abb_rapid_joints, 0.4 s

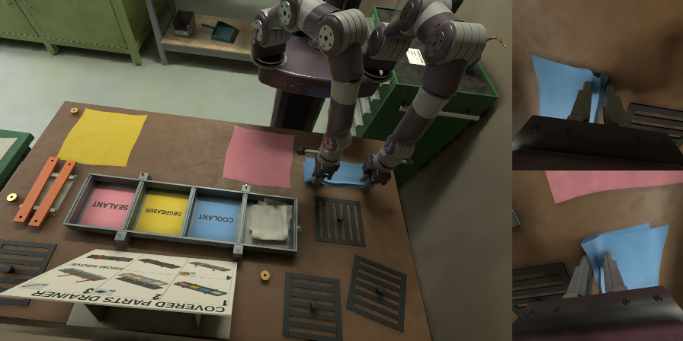R joints -33 47 22 91 0 19 -57, 399 34 25, 1 1 -100, -100 0 -1, 22. L joints 4 35 36 99 0 10 -94, 395 215 25, 0 0 -100, 100 0 0, 23. Torso joints 798. Base. Camera 890 -208 812, -53 2 -85, -9 99 8
T_ROB_R: MoveAbsJ [-33.3,47.2,22.1,90.9,0.1,19.1,-56.8], vmax, fine, tool0;
T_ROB_R: g_MoveTo 22.1;
T_ROB_L: MoveAbsJ [4.3,35.2,35.7,98.9,0.2,10.2,-94.4], vmax, fine, tool0;
T_ROB_L: g_MoveTo 22.6;
Set_torso [797.8];
Set_base [0.0,0.0,0.0];

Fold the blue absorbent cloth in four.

T_ROB_R: MoveAbsJ [-31.8,49.4,20.4,87.4,0.1,22.1,-58.3], vmax, fine, tool0;
T_ROB_R: g_MoveTo 25.1;
T_ROB_L: MoveAbsJ [4.1,37.2,33.9,95.7,0.4,13.2,-94.3], vmax, fine, tool0;
T_ROB_L: g_MoveTo 25.6;
Set_base [0.0,0.1,0.0];
